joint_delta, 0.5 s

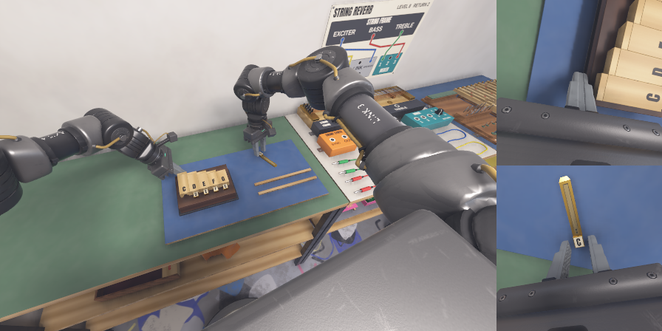R joints 93 19 -123 56 -73 22 107, 618 -312 37, -13 -5 -99, -35 94 0, 28. L joints 88 7 -110 61 -48 25 -123, 621 -4 46, -5 -47 -88, -100 10 0, 0. Torso joints 760. Base. Camera 121 -33 603, 59 -27 -76, -42 -91 0

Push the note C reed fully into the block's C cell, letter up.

R489495498488506500495472 L500500500500500500500501 B500500500
